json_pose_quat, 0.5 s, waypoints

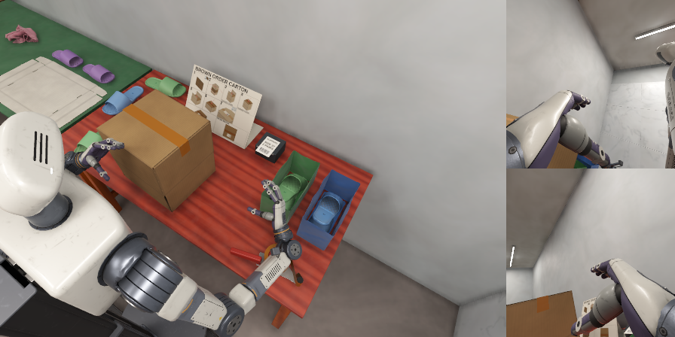R 512 -214 280, 9 100 3, 64 -8 76, 96, tips 15 -12 123, 21 106 124, 4 107 125, -13 107 121, -28 105 102. L 283 231 399, -3 -100 3, -64 0 -76, 96, tips 15 12 123, 21 -105 125, 4 -106 125, -12 -106 122, -28 -104 102. Base. Camera 34 -471 1200, 50 30 -81, 55 -84 3
{"right": {"position": [0.512, -0.214, 0.280], "rotation": [0.216, -0.270, -0.641, -0.685], "gripper": 0.096, "thumb": [0.015, -0.012, 0.123], "index": [0.021, 0.106, 0.124], "middle": [0.004, 0.107, 0.125], "ring": [-0.013, 0.107, 0.121], "little": [-0.028, 0.105, 0.102]}, "left": {"position": [0.283, 0.231, 0.399], "rotation": [0.258, 0.227, -0.657, 0.671], "gripper": 0.096, "thumb": [0.015, 0.012, 0.123], "index": [0.021, -0.105, 0.125], "middle": [0.004, -0.106, 0.125], "ring": [-0.012, -0.106, 0.122], "little": [-0.028, -0.104, 0.102]}, "base": [0.000, 0.000, 0.000]}

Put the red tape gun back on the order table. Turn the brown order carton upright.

{"right": {"position": [0.511, -0.214, 0.280], "thumb": [0.015, -0.013, 0.122], "middle": [0.004, 0.106, 0.125]}, "left": {"position": [0.282, 0.231, 0.400], "thumb": [0.015, 0.011, 0.123], "index": [0.021, -0.105, 0.124], "little": [-0.029, -0.104, 0.102]}, "base": [0.000, 0.138, -0.002]}
